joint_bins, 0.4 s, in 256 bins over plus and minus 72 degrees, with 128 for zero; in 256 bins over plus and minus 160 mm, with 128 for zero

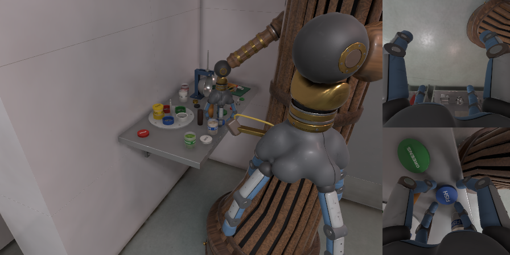R joints 3 -38 13 89 10 -52 -88, 118 -345 20, 0 0 -100, 37 93 0, 72, tips 0 -46 179, 46 0 179, 0 46 179, -46 0 179. L joints -62 -41 71 116 39 -98 93, 396 516 361, 0 0 -100, 0 -100 0, 195, tips 0 110 179, 110 0 179, 0 -110 179, -110 0 179. Torso joints 745. Base. Camera 657 767 733, -27 -80 -53, -95 33 -1

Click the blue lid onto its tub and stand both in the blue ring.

128 129 128 127 128 129 128 95 128 128 128 128 128 128 128 128 128 128 128 128 128 128 128 128 128 128 128 255 128 128 128 128 128 128 128 128 128 128 128 128 128 128 128 128
